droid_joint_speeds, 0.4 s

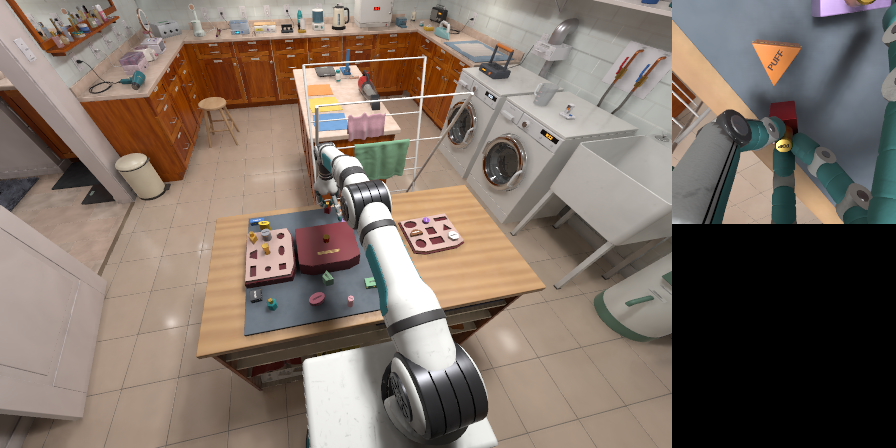R joints -5 72 40 0 68 -87, 799 59 67, 0 0 -100, -3 100 0, 9, tips 0 -12 146, 99 -32 140, 7 10 147, -7 10 146, -98 -32 141. Torso joints 756. Base. Camera 21 173 839, 64 -13 -76, -19 -98 0

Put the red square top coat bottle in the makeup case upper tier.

[-0.05, -0.42, 0.43, 0.01, -0.02, -0.02, 1.00, 0.000, 0.000, 0.000, -0.014, 0.004, 0.007, 0.000, 0.000, 0.000, 0.000, 0.000, 0.000, 0.008, 0.002, 0.005, 0.000, 0.000, 0.000, 0.000]
